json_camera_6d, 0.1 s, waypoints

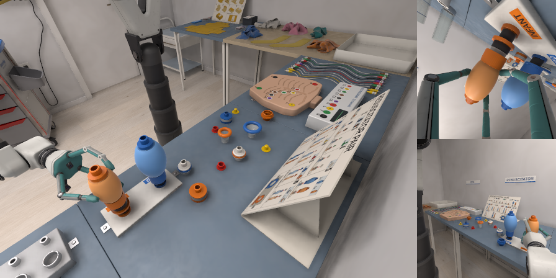R -251 110 503, 92 25 -31, 39 -64 66, 72, tips 0 -48 199, 35 17 199, -35 19 199. Base. Camera 540, -6 -74 -67
{"arm": {"position": [-0.251, 0.110, 0.503], "rotation": [0.037, 0.726, 0.687, 0.392, -0.643, 0.658], "gripper": 0.072, "thumb": [0.000, -0.048, 0.199], "index": [0.035, 0.017, 0.199], "middle": [-0.035, 0.019, 0.199]}, "base": [0.000, 0.000, 0.000]}

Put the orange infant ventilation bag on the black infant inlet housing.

{"arm": {"position": [-0.251, 0.115, 0.508], "rotation": [0.045, 0.729, 0.683, 0.392, -0.642, 0.659], "gripper": 0.057, "thumb": [0.000, -0.028, 0.197], "index": [0.025, 0.004, 0.196], "middle": [-0.024, 0.004, 0.196]}, "base": [0.000, 0.000, 0.000]}
